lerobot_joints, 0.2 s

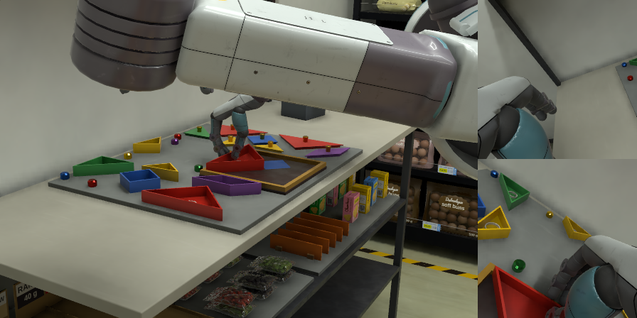R joints -30 81 46 119 52 -57 53, 574 -575 52, 0 1 -100, 94 -35 -1, 13, tips 21 41 153, 33 74 155, 9 75 154. L joints 128 27 -79 122 70 -101 91, 597 -63 325, 0 0 -100, -100 0 0, 119, tips 22 14 152, 30 -130 154, 6 -130 154. Torso joints 444. Camera 280 1070 549, 15 -94 -30, -99 -17 2
{"right_j1.pos": -30.1, "right_j2.pos": 80.6, "right_j3.pos": 46.1, "right_j4.pos": 118.7, "right_j5.pos": 52.1, "right_j6.pos": -57.3, "right_j7.pos": 52.9, "right_grip.pos": 11, "right_thumb_x.pos": 21.5, "right_thumb_y.pos": 41.0, "right_thumb_z.pos": 153.1, "right_index_x.pos": 32.9, "right_index_y.pos": 73.7, "right_index_z.pos": 154.6, "right_middle_x.pos": 9.0, "right_middle_y.pos": 74.5, "right_middle_z.pos": 154.0, "left_j1.pos": 127.9, "left_j2.pos": 26.8, "left_j3.pos": -79.3, "left_j4.pos": 122.0, "left_j5.pos": 69.8, "left_j6.pos": -100.6, "left_j7.pos": 91.2, "left_grip.pos": 100, "left_thumb_x.pos": 21.5, "left_thumb_y.pos": 13.6, "left_thumb_z.pos": 151.9, "left_index_x.pos": 29.9, "left_index_y.pos": -129.6, "left_index_z.pos": 153.6, "left_middle_x.pos": 5.8, "left_middle_y.pos": -130.2, "left_middle_z.pos": 154.5, "t1.pos": 443.9}

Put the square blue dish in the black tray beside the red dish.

{"right_j1.pos": -29.8, "right_j2.pos": 80.7, "right_j3.pos": 46.4, "right_j4.pos": 119.0, "right_j5.pos": 52.2, "right_j6.pos": -58.1, "right_j7.pos": 53.3, "right_grip.pos": 12, "right_thumb_x.pos": 21.5, "right_thumb_y.pos": 40.7, "right_thumb_z.pos": 152.7, "right_index_x.pos": 33.8, "right_index_y.pos": 75.1, "right_index_z.pos": 154.5, "right_middle_x.pos": 9.0, "right_middle_y.pos": 75.3, "right_middle_z.pos": 154.0, "left_j1.pos": 127.9, "left_j2.pos": 26.8, "left_j3.pos": -79.3, "left_j4.pos": 122.0, "left_j5.pos": 69.8, "left_j6.pos": -100.5, "left_j7.pos": 91.2, "left_grip.pos": 100, "left_thumb_x.pos": 21.5, "left_thumb_y.pos": 13.6, "left_thumb_z.pos": 151.9, "left_index_x.pos": 29.9, "left_index_y.pos": -129.6, "left_index_z.pos": 153.6, "left_middle_x.pos": 5.8, "left_middle_y.pos": -130.2, "left_middle_z.pos": 154.5, "t1.pos": 443.9}
